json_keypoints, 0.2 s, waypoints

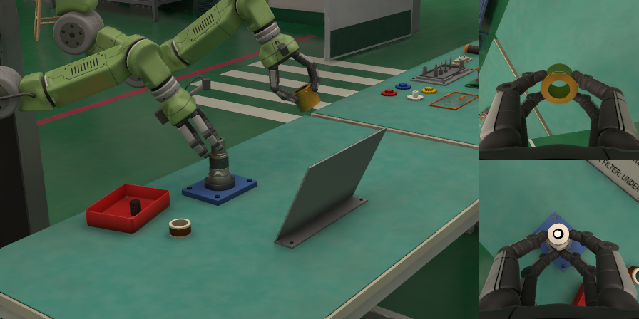R 481 179 108, 40 37 -84, 69 -73 0, 30, tips 19 -23 146, 18 22 146, -18 8 147, -18 -7 146. L 546 452 176, 44 23 -87, -56 -69 -47, 36, tips 19 26 145, 18 -26 146, -18 -26 145, -18 26 146. Base. Camera 1563 -1090 700, -58 74 -35, 79 61 -3
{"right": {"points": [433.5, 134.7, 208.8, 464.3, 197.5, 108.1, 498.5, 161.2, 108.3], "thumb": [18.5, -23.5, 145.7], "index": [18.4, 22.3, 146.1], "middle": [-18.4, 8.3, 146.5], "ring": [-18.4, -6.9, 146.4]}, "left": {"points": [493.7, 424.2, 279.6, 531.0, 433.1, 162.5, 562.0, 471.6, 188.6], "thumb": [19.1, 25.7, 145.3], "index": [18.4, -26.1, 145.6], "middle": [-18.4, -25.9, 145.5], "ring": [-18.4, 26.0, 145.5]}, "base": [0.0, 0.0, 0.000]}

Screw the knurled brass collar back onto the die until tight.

{"right": {"points": [433.4, 134.8, 209.3, 457.3, 205.0, 108.6, 505.5, 153.9, 108.9], "thumb": [18.5, -35.5, 145.7], "index": [18.4, 34.3, 146.1], "middle": [-18.4, 26.2, 146.5], "ring": [-18.4, -24.9, 146.4]}, "left": {"points": [493.2, 424.0, 280.8, 534.8, 438.2, 167.3, 557.5, 466.3, 186.4], "thumb": [17.3, -5.6, 131.2], "index": [29.4, 18.9, 120.6], "middle": [-8.4, 19.1, 119.5], "ring": [-8.4, -19.0, 119.6]}, "base": [-0.1, 0.0, 0.000]}
